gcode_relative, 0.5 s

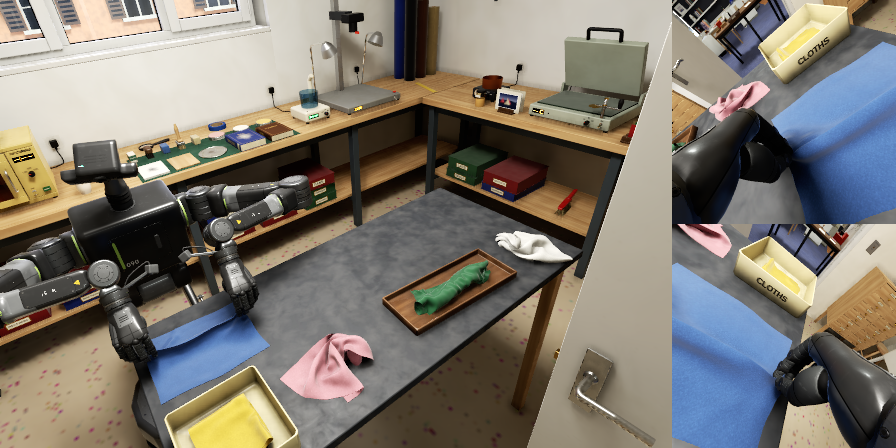R 448 -94 49, 3 5 -100, 100 -6 3, 0, tips 15 45 122, 22 54 126, 4 53 125, -13 48 122, -27 50 110. L 460 143 48, 2 -5 -100, -100 6 -3, 0, tips 14 -46 122, 18 -55 126, 4 -51 124, -12 -48 122, -28 -50 109. Base. Camera 1296 -66 823, -70 47 -54, 59 80 -8

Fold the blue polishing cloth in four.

T1 G91 G1 X1.6 Y0.0 Z36.7 A0.0 B0.1 C0.5 S0.0
T2 G91 G1 X-1.2 Y-0.5 Z36.5 A0.2 B0.0 C0.8 S0.0
